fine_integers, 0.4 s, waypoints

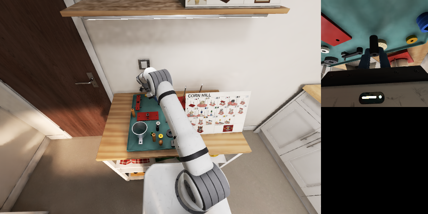R 667 133 932, -19 -53 -83, 94 -34 0, 20. Base. Head -2 50. Camera 2 148 1638, 65 -2 -76, -4 -100 0
66748,13256,93250,22310,15548,-6769,2048,0,0,0,-372,8671

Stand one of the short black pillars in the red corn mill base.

67795,3717,104484,19237,18447,-5869,0,3,-4,-4,-378,8670
